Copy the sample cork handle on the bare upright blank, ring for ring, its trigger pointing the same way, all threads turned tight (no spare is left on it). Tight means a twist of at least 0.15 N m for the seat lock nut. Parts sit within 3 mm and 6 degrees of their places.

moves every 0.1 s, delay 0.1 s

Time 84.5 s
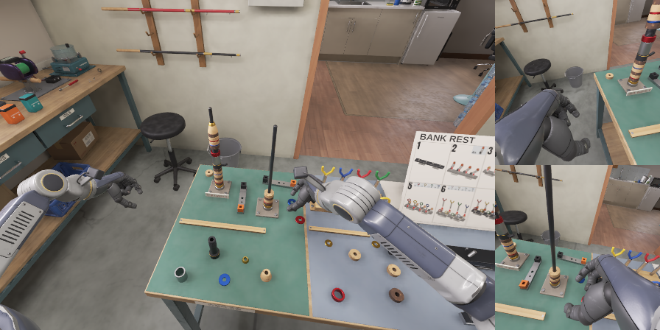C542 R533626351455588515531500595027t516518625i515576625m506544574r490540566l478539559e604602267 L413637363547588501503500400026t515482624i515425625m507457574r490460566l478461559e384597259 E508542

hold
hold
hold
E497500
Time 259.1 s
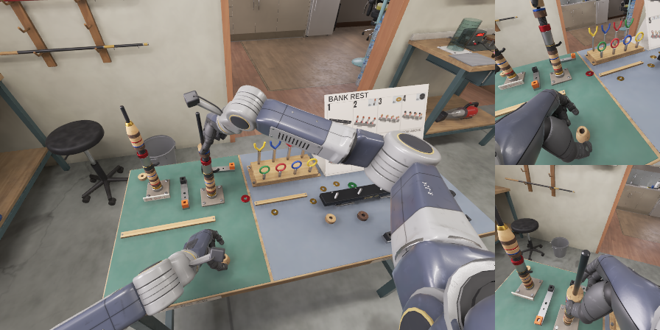C545 R470603371453588495489500599017t516523624i515566625m507544566r490542559l478541554e570572320 L483649313546588509519499402034t515487625i515419626m506456574r490460566l479461559e396614244 E488545

hold
R500501499t499507499i501493499
Ri501492498m500500499r500500499
Rt499508498l500500499
Rt499504500i500499500
Rt499491502i499514502m500500502r500500501
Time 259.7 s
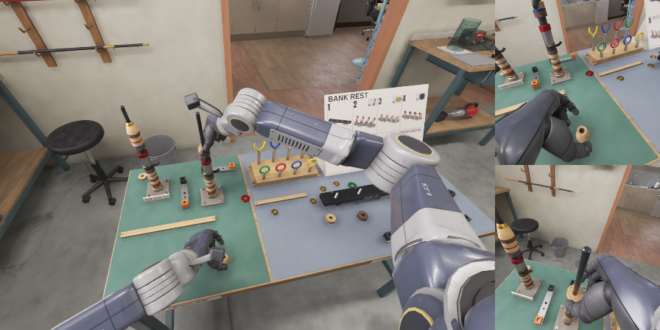C545 R470603371453588495489500599016t515523624i515565625m507544565r490542558l478541553e570572320 L483649313546588508519499402034t515487625i515419626m506456574r490460566l479461559e396614244 E488545

Rt499476502i498530501m500498504l500500502
Rt500469499i499535498m500499508r500497504l501498503
Rt501476497i501524497m500500506r500499506l500499503
Rt501485497i502513497m500501505r500499505l501498504
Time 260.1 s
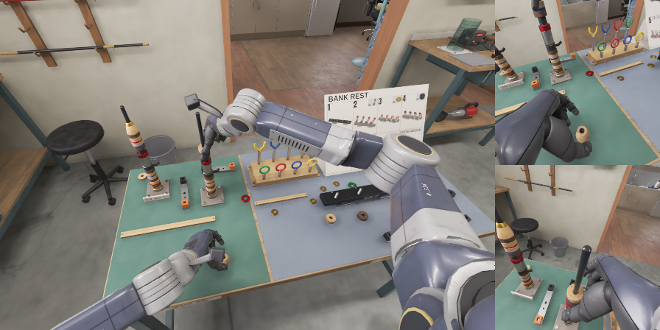C545 R470604371453588495489500599057t515498626i513597626m507543571r490540561l479540555e570572320 L483649313546588508519499402034t515487625i515419626m506456574r490460566l479461559e396614244 E488545

hold
Rt500496499r500500502
Rl500500502
hold
R502499499t500509501i500496501
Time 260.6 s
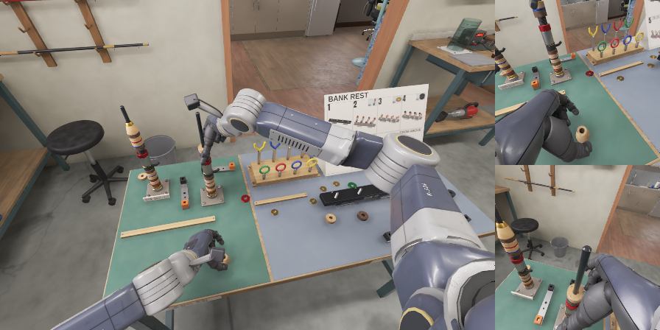C545 R470603371453588495489500599072t515488623i515605624m507544575r490540566l479538559e570572320 L483649313546588508519499402034t515487625i515419626m506456574r490460566l479461559e396614244 E488545

R512498500t500516501i500489501
R523498501t500515499i500488501
R532508501500501500500t500512494i500487495e524506490
R536520500500502500500t500511487i500487488e527512486
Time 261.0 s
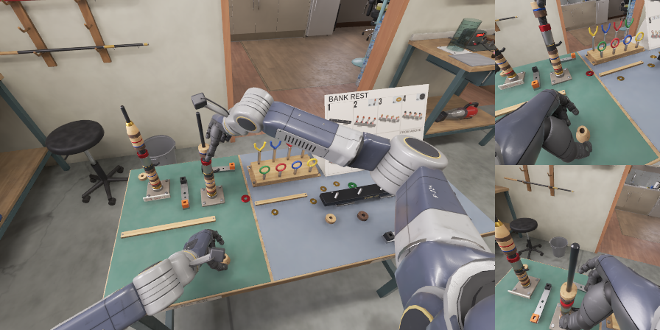C545 R477603371453588495489500599050t515503623i515593625m507544575r490540566l479539560e578573317 L483649313546588508519499402034t515487625i515419626m506456574r490460566l479461559e397614244 E488545

R530532497500502500500t501511484i501487483e523520484
R521541495500502500500t500507490i501491489e517525484
R517546494500503500500t499504497i500498499m500500499r500500499l500501499e511526485
R516547495500503500500t500502498i500499498r499500500l500501500e509526484
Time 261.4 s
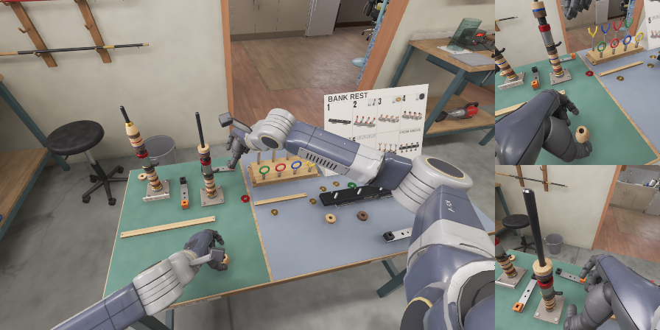C545 R488619371453588497493500600030t516516608i516578609m507544575r490540566l479539560e586583310 L483649313546588508519499402034t515487625i515419626m506456574r490460566l479461559e396614244 E488545

R515546494500502500500t499500500i500500499e507526483
R515546494500502500500t500502499i500497497m500500498r500500499l500500499e505526483
R515545495500502500500t500501499i500499499m500500501r501500500l501500500e504524483
R513543495500502500500t501501500m499500500e502522484
